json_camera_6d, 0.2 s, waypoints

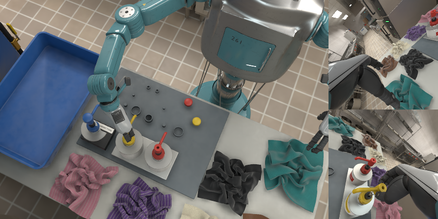R -138 75 1104, -1 37 93, 44 83 -33, 20, tips 15 29 124, 24 64 125, 7 64 125. L 498 76 1000, 0 37 93, 43 -84 34, 96, tips 15 12 123, 21 -106 124, 4 -106 125. Base. Camera 2198, 0 -37 -93
{"right": {"position": [-0.138, 0.075, 1.104], "rotation": [0.898, -0.406, 0.170, 0.440, 0.834, -0.332], "gripper": 0.020, "thumb": [0.015, 0.029, 0.124], "index": [0.024, 0.064, 0.125], "middle": [0.007, 0.064, 0.125]}, "left": {"position": [0.498, 0.076, 1.000], "rotation": [-0.905, -0.396, 0.157, 0.426, -0.839, 0.339], "gripper": 0.096, "thumb": [0.015, 0.012, 0.123], "index": [0.021, -0.106, 0.124], "middle": [0.004, -0.106, 0.125]}, "base": [0.000, 0.000, 0.000]}

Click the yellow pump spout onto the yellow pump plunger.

{"right": {"position": [-0.140, 0.078, 1.111], "rotation": [0.896, -0.409, 0.172, 0.444, 0.833, -0.331], "gripper": 0.005, "thumb": [0.017, 0.052, 0.115], "index": [0.022, 0.052, 0.121], "middle": [0.006, 0.052, 0.120]}, "left": {"position": [0.498, 0.076, 1.000], "rotation": [-0.905, -0.396, 0.157, 0.425, -0.839, 0.339], "gripper": 0.096, "thumb": [0.015, 0.012, 0.123], "index": [0.021, -0.106, 0.124], "middle": [0.004, -0.106, 0.125]}, "base": [0.000, 0.000, 0.000]}
